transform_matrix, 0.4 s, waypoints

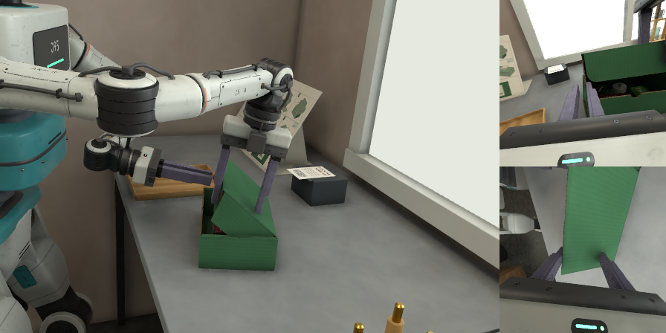R 530 -121 133, -18 0 -98, 98 0 -18, 80. L 464 71 103, 99 2 -17, 2 -100 -1, 17. Base. Camera 473 -989 536, 8 93 -35, 99 -6 8
right matrix: 0.004 0.984 -0.177 0.530 1.000 -0.005 -0.001 -0.121 -0.002 -0.177 -0.984 0.133; gripper: 0.080
left matrix: 0.169 0.017 0.985 0.464 -0.007 -1.000 0.018 0.071 0.986 -0.010 -0.169 0.103; gripper: 0.017
base: 0.000 0.000 0.000

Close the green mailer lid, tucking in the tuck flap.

right matrix: 0.015 1.000 0.023 0.520 1.000 -0.015 -0.002 -0.123 -0.002 0.023 -1.000 0.109
left matrix: 0.252 -0.067 0.965 0.507 -0.506 -0.859 0.073 0.148 0.825 -0.507 -0.250 0.108; gripper: 0.023
